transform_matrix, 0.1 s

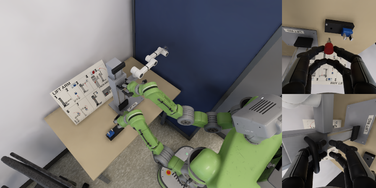R 669 168 1031, 75 13 -65, -64 -11 -76, 5, tips 19 -14 147, 18 8 146, -18 7 146, -18 -14 148. L 572 296 911, 55 11 -83, -21 98 -1, 17, tips 18 16 147, 18 -17 147, -18 -11 142, -18 0 140. Base. Camera 164 486 1860, 41 -37 -83, -65 -76 2
right matrix: 0.168 -0.637 0.753 0.669 -0.986 -0.108 0.128 0.168 0.000 -0.764 -0.646 1.031; gripper: 0.005; thumb: 0.019 -0.014 0.147; index: 0.018 0.008 0.146; middle: -0.018 0.007 0.146; ring: -0.018 -0.014 0.148
left matrix: -0.805 -0.215 0.553 0.572 -0.185 0.977 0.110 0.296 -0.564 -0.013 -0.826 0.911; gripper: 0.017; thumb: 0.018 0.016 0.147; index: 0.018 -0.017 0.147; middle: -0.018 -0.011 0.142; ring: -0.018 0.000 0.140
base: 0.000 0.000 0.000

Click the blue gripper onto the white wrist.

right matrix: 0.166 -0.636 0.753 0.666 -0.986 -0.112 0.123 0.167 0.007 -0.763 -0.646 0.975; gripper: 0.000; thumb: 0.018 -0.005 0.144; index: 0.018 0.009 0.146; middle: -0.018 0.009 0.146; ring: -0.018 -0.005 0.146
left matrix: -0.901 -0.234 0.366 0.590 -0.219 0.972 0.082 0.306 -0.375 -0.006 -0.927 0.881; gripper: 0.001; thumb: 0.018 -0.008 0.136; index: 0.020 0.019 0.128; middle: -0.018 0.004 0.134; ring: -0.018 -0.013 0.132
